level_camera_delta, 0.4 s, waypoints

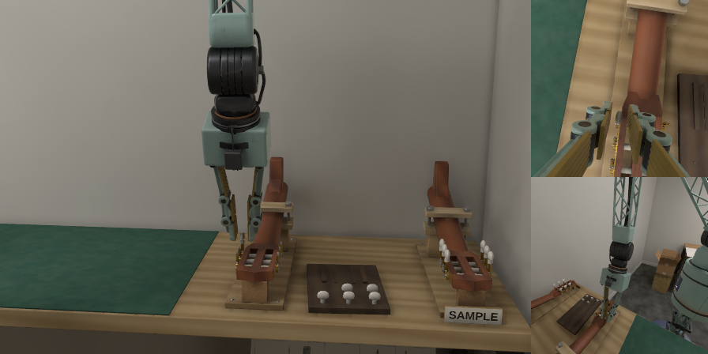R -44 391 1391, 4 94 34, 99 0 -11, 24. Camera 513, 0 20 98, 100 -1 0

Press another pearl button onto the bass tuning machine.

R521481492500511500500
